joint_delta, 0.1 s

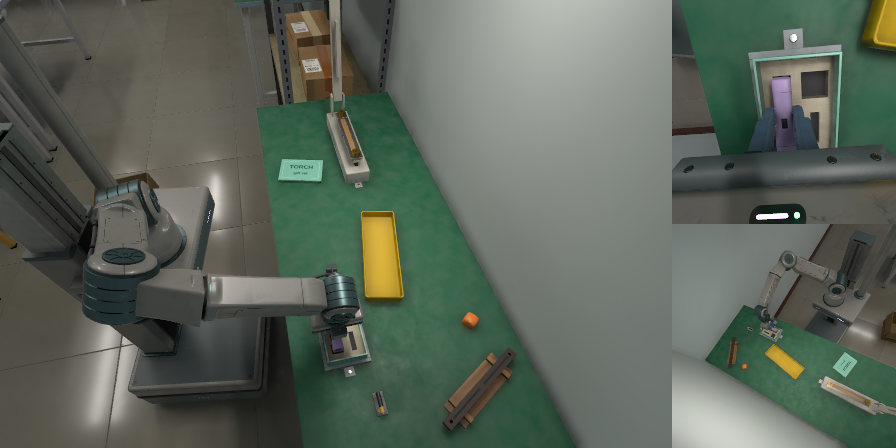R joints 69 61 64 92 130 -67 -94, 536 -255 55, -3 14 -99, 99 16 -1, 20. Torso joints 495. Base. Camera 520 -584 888, 4 61 -79, 100 -6 0

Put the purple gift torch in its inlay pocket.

R499504496502496506502497 B500500500
